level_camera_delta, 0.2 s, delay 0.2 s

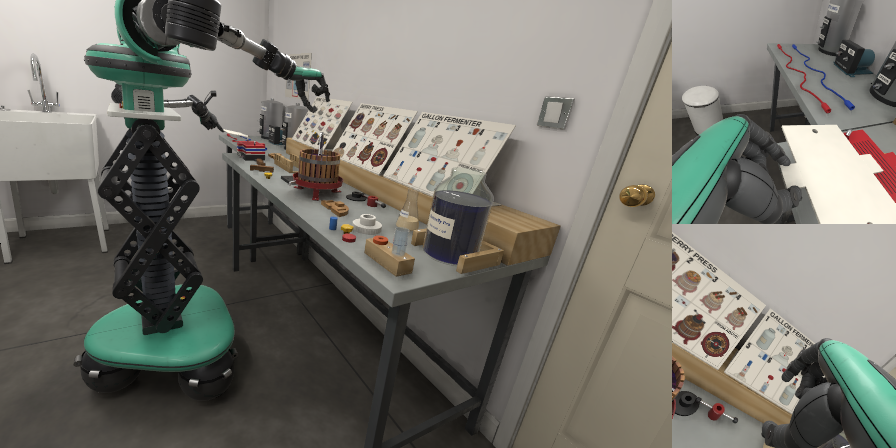R -52 37 1201, 44 86 25, 75 -51 42, 32, tips 15 14 124, 15 79 125, 6 44 74, -10 40 66, -22 39 59. L -598 250 1943, 59 74 33, 50 0 -87, 14, tips 15 -26 124, 15 -64 126, 6 -45 62, -10 -43 56, -22 -41 51. Base. Camera 1184, 4 35 94, 99 -10 0

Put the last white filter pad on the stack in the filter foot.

R500500500500500500499t500499500i500501500m500500500r500500500l500500499 L524504522500500500487t504467487i506533485r500500500l500500500 B500500500
